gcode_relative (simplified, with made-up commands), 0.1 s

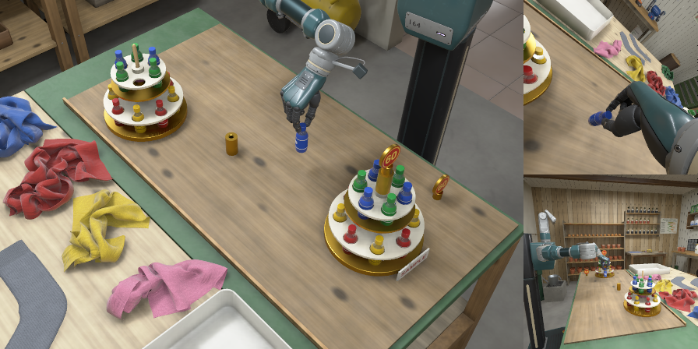R 536 -78 160, 0 1 -100, 98 -21 0, 6, tips 15 31 124, 16 59 126, 7 45 65, -10 42 58, -22 40 53. Base. Camera 1467 525 1193, -53 -41 -74, -61 79 0

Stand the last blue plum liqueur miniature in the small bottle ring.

G91 G1 X6.5 Y-22.7 Z5.5 A-0.3 B-0.2 C-1.0 S0.0
